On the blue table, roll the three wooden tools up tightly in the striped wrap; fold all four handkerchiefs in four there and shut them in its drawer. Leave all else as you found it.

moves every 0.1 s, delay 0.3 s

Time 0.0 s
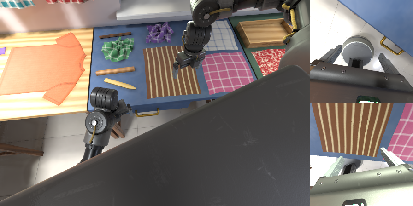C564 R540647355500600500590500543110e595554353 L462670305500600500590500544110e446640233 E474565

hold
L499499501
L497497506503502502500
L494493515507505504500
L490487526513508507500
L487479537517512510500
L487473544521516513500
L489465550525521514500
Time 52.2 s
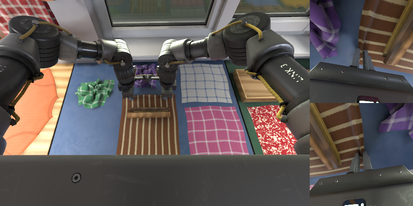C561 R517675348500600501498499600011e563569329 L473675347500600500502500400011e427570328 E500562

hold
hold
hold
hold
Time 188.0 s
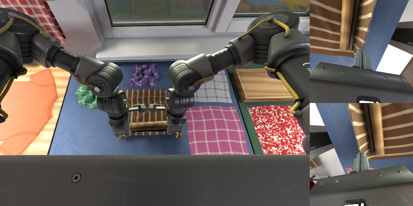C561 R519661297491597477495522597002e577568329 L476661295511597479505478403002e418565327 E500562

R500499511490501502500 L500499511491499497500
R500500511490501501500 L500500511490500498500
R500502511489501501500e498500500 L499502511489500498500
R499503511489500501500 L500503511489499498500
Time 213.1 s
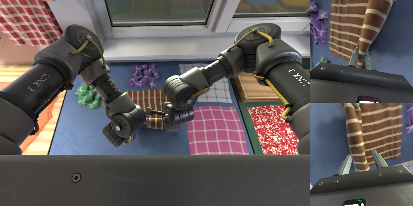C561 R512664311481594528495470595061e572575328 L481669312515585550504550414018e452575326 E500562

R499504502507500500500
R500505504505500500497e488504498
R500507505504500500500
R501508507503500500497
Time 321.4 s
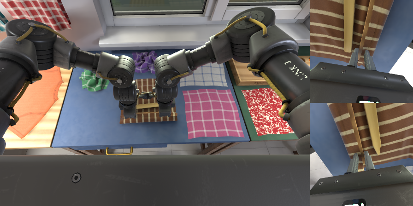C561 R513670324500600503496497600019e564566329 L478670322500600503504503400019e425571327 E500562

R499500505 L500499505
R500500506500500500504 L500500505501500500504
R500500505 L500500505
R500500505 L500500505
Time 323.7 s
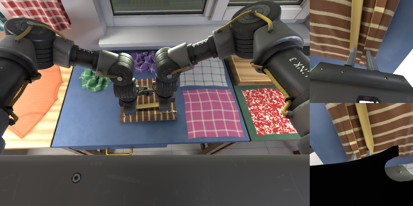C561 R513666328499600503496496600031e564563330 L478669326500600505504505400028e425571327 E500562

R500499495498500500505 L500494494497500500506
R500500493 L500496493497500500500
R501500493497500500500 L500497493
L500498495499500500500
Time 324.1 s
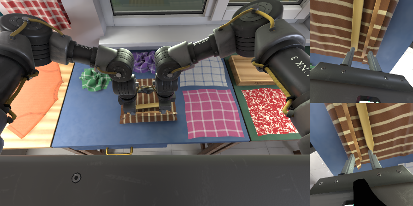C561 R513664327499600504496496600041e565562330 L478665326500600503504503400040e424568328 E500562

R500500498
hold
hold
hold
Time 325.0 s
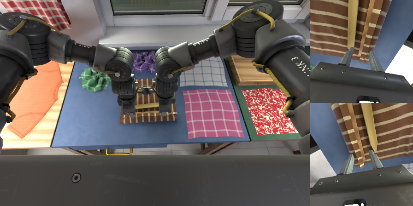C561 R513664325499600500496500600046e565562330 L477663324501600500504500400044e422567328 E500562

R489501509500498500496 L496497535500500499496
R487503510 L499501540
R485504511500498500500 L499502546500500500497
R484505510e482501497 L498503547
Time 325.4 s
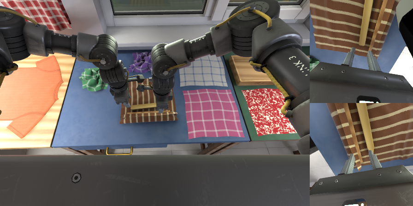C561 R510663328499600500494500600042e562562330 L472658334509600501504500400037e413562326 E500562

R485505508501498500497 L497504546501500500496
R488505507 L498504541501500500500
R491506505 L499505534
R494508503 L501506528500500501500
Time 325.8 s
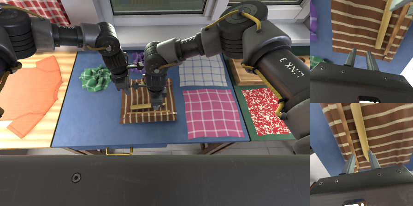C561 R504665332499600500491500600038e555563329 L471659351509600500504499400030e417562327 E500562

R497510501 L503508522500500503500
R499513500 L506511518501500504500
R499513500 L508511516501500505500
R499512500 L508510513500500505500
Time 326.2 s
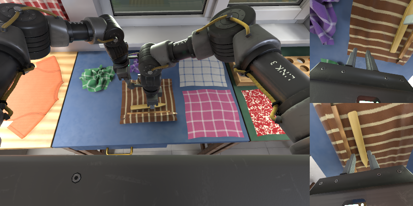C561 R500668334499600501490499600035e551565328 L471662365509600500504499400026e425563329 E500562

R499510500 L507508510500500505500
L504505505
hold
hold
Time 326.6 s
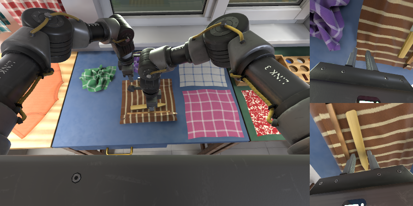C561 R499673334500600500490500600035e549569327 L474666372503600500504500400026e439567329 E500562

R500500500500500500495
R500500500
R500500500500500500495
R500500500500500500495
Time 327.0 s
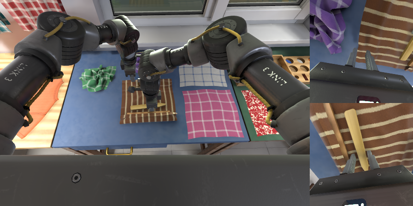C561 R499674334499600501490499600035e549570327 L475667373500600500504500400026e444568329 E500562

R500500500500500500495
R500500499500500500495
hold
hold
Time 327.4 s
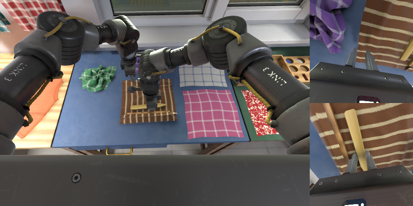C561 R499674334499600501490499599025e549570327 L475667373500600500504500400026e444568329 E500562

R500500500500500500495
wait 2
R500493499
R500486498500501500500
R500482497
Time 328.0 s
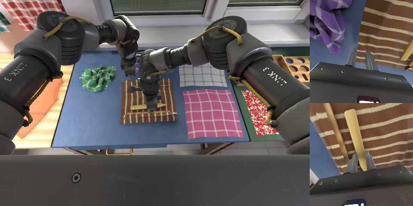C561 R499674334499600501490499599023e549570327 L475667373500600500504500400026e444568329 E500562

R501482494500502500500
R501485487500502500500
R501488480499503500500e503491503
R501492474499503500500
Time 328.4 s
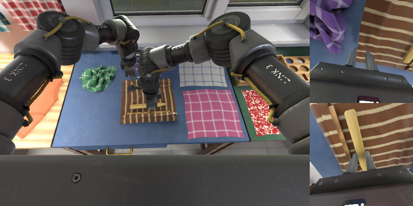C561 R499670334499600501491499600023e550567327 L475667373500600500504500400026e444568329 E500562

R501494473
R501498477500501500500
R501502483
R501505489
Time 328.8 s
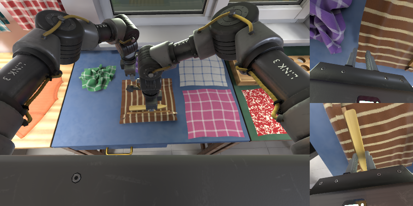C561 R499664327499600500495500600023e552563329 L475666373500600500504500400026e443567329 E500562

R500506492
R500508496
R500508498
R500506500
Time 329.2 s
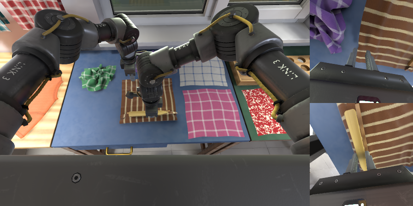C561 R500664319499600501495499600023e552564328 L475666373500600500504500400026e443567329 E500562

R500505500
R500503501
R500502502
R500501503
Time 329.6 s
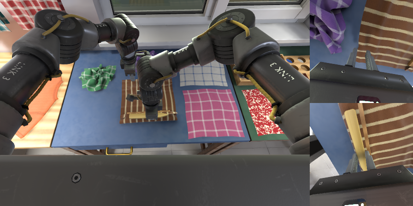C561 R500667318499600500495500600023e551566328 L475666373500600500504500400026e444567329 E500562

R500501503
hold
hold
hold
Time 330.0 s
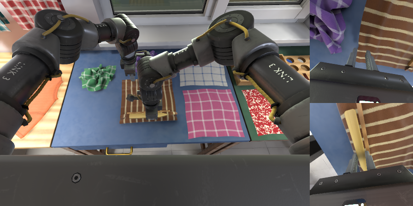C561 R500668319499600500495500600023e551567328 L475666373500600500504500400026e444567329 E500562

R500500499
R500501498
hold
R500500498500500500510
R500500499500500500507
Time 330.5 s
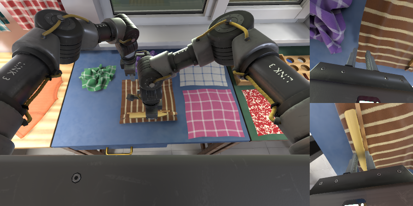C561 R500668319499600500495500600023e551567328 L475666373500600500504500400026e444567329 E500562

hold
hold
R500499500
R501496500
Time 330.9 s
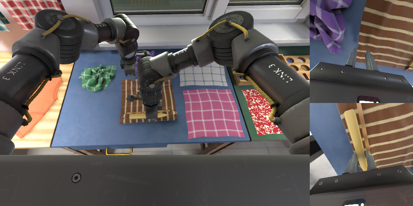C561 R500668319499600500495500600033e551567328 L475666373500600500504500400026e444567329 E500562

R501492500
R501488500
R502487502
R506488509
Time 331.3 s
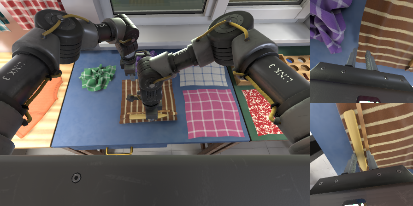C561 R500668319499600500495500600030e552567328 L475666373500600500504500400026e444567329 E500562

R509490517500500500497
R514493529e513489503
R517494540e516488503
R518495545e514489503
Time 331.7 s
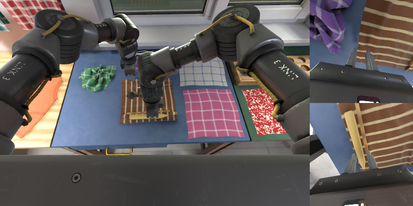C561 R501663320499600500495499600030e553564329 L475666373500600500504500400026e444567329 E500562

R516497545e508493503
R512499545
R508501543
R507504544500500500497
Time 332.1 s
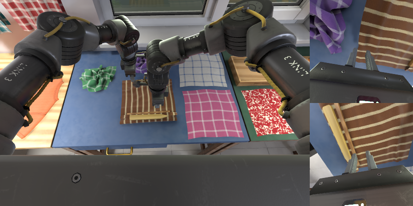C561 R507662334499600500495500600027e559561330 L475667373500600500504500400026e444568329 E500562

R506506544
R505508543 L500501500
R503509540 L500503500
R502510534 L500505499
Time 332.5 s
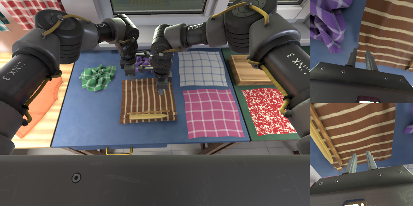C561 R511661352499600500495500600027e558559330 L475666373500600500504500400026e444567329 E500562

R501509527 L499506499
R500510519 L499506499
R500511512 L499506499
R500512509e477520488 L500506499
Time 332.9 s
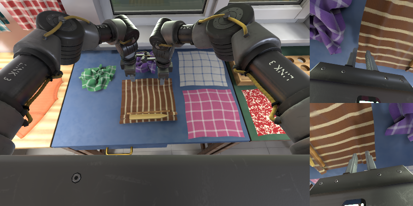C561 R513665367499600499495501600024e549564328 L475667373500600500504500400026e444568329 E500562

R499509507e479518488 L500505499
R499505504e487512492
hold
R500500500
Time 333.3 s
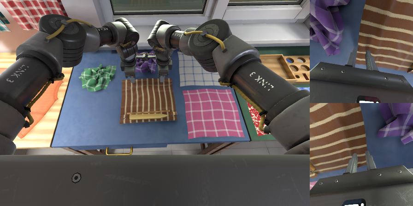C561 R513669374499600500495500600024e540572324 L474670373500600500504500400026e445570328 E500562

hold
L500500500
R500501500 L499501499
R500503499 L500504496
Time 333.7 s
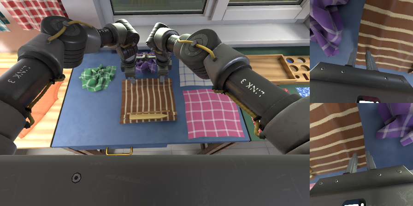C561 R513671375499600500495500600024e536575322 L474671373500600500504500400026e445570328 E500562

R500506498 L500506496
R500507498 L500507497
R500508499 L500507499
R500507499 L500507499
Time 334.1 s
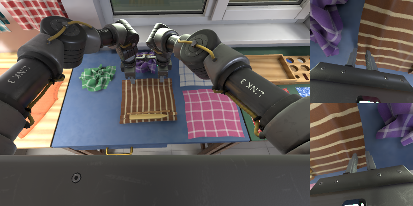C561 R513671374499600500495500600024e536575321 L474671372500600500504500400026e444571328 E500562

R500505499500500500496 L500505499500500500496
L500502499
R500501498500500500496 L500502498
L500502498500500500496
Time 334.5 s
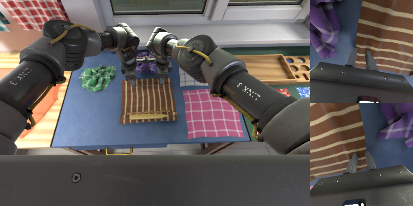C561 R513674374499600500495500600024e535578320 L474674372500600500504500400026e445573328 E500562

R500501498500500500496 L500502497
R500501498 L500502497500500500496
R501501497500500500497 L500502496
R501501496 L500502496499500500496
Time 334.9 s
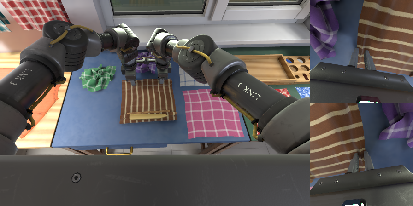C561 R513674374499600500495500600017e535578320 L474674372500600500504500400018e444573328 E500562

R501501497500500500497
L500502498500500500497
R500501500500500500497
L500502499500500500497
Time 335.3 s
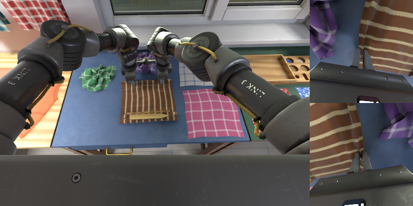C561 R513674373499600500495500600010e538576322 L474674370500600500504500400010e443573328 E500562

L500502499
hold
hold
R500488498500499501506 L500488498499499499500e492487502
